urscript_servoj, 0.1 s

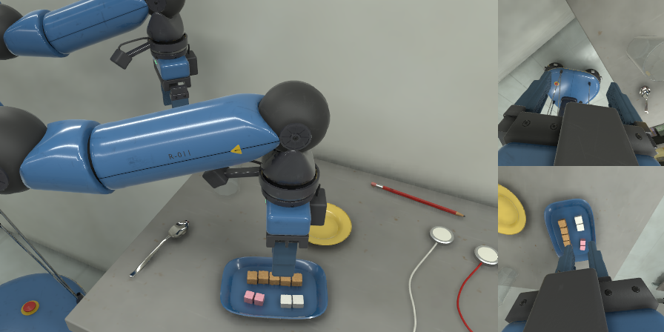R joints 21 33 72 0 -105 1, 588 -410 107, 0 0 -100, -37 -93 0, 25. L joints -27 27 84 0 -111 27, 532 -14 117, 0 0 -100, 0 -100 0, 94. Torso joints 704. Camera 408 -773 589, 26 73 -63, 94 -34 0
servoj([0.3639, 0.5725, 1.2623, -0.0020, -1.8363, 0.0199]) # right
rq_move(187) # right
servoj([-0.4703, 0.4691, 1.4679, 0.0000, -1.9369, 0.4703]) # left
rq_move(0) # left
set_torso([0.704])

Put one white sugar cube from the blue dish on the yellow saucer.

servoj([0.3639, 0.5748, 1.2725, -0.0020, -1.8480, 0.0199]) # right
servoj([-0.4703, 0.4737, 1.4780, 0.0000, -1.9518, 0.4702]) # left
set_torso([0.679])
